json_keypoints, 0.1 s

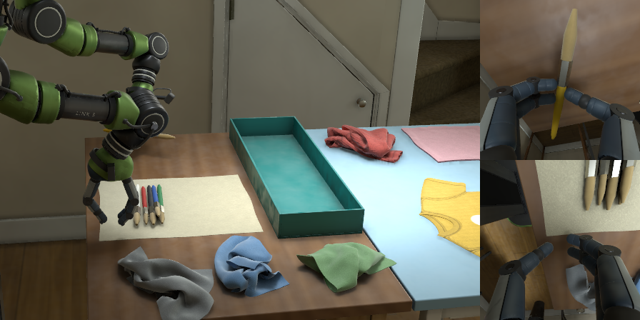R 211 -136 58, 0 1 -100, 100 0 0, 21, tips 0 -19 145, 12 18 146, -12 19 147. L 304 324 50, 1 1 -100, -39 -92 -1, 9, tips 0 14 128, 12 -12 130, -12 -12 130. Base. Camera 193 -1543 788, 18 90 -39, 98 -18 4
{"right": {"points": [210.9, -136.6, 178.0, 190.2, -135.9, 58.1, 230.9, -135.9, 58.0], "thumb": [0.0, -19.3, 145.1], "index": [11.5, 18.5, 146.3], "middle": [-11.5, 18.6, 146.8]}, "left": {"points": [303.4, 323.7, 169.5, 298.5, 310.8, 49.4, 309.8, 337.7, 49.6], "thumb": [0.0, 14.2, 128.3], "index": [11.5, -12.2, 130.3], "middle": [-11.5, -12.1, 130.3]}, "base": [0.0, 0.0, 0.000]}

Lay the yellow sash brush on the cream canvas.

{"right": {"points": [204.8, -142.4, 174.2, 184.3, -142.1, 54.2, 224.9, -142.1, 54.2], "thumb": [0.0, -18.8, 145.2], "index": [11.5, 18.0, 147.1], "middle": [-11.5, 18.4, 146.9]}, "left": {"points": [301.5, 281.2, 173.6, 297.8, 272.3, 53.6, 308.4, 289.3, 53.7], "thumb": [0.0, 11.6, 127.2], "index": [11.5, -9.6, 129.1], "middle": [-11.5, -10.8, 129.5]}}
